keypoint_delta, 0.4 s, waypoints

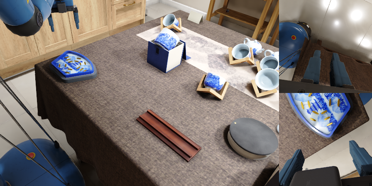R -306 441 916, 0 100 0, -94 0 -34, 93. L -552 455 1048, 0 100 0, 57 0 82, 22. Base. Camera 1383, 3 66 75, 100 -4 0

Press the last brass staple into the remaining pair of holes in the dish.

done
